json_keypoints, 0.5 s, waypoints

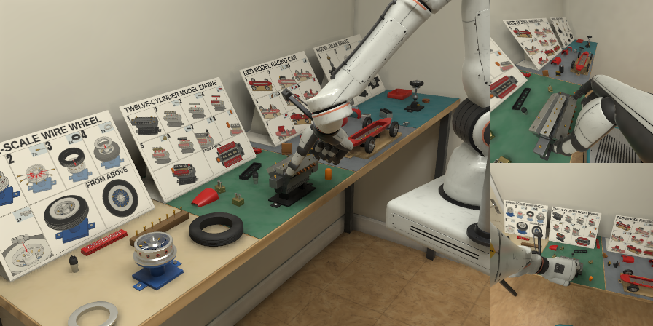R 443 202 109, 48 14 -87, 25 -97 -2, 81, tips 22 -1 177, 21 137 178, 9 64 89, -14 61 80, -31 59 72. Base. Camera -488 1078 641, 75 -54 -38, -60 -80 -5
{"arm": {"points": [385.4, 185.0, 212.9, 430.3, 250.5, 109.7, 455.4, 152.8, 108.0], "thumb": [22.0, -1.4, 176.8], "index": [21.1, 137.4, 178.4], "middle": [9.0, 64.1, 88.7], "ring": [-14.0, 60.9, 79.5], "little": [-31.3, 59.2, 71.9]}, "base": [0.0, 0.0, 0.000]}

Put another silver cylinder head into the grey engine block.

{"arm": {"points": [387.7, 187.2, 209.7, 434.8, 244.6, 106.2, 455.7, 161.7, 105.1], "thumb": [23.6, 25.7, 177.8], "index": [22.0, 110.8, 180.7], "middle": [9.0, 64.1, 88.6], "ring": [-14.2, 61.3, 79.4], "little": [-30.8, 59.2, 71.8]}, "base": [0.1, 0.0, 0.000]}
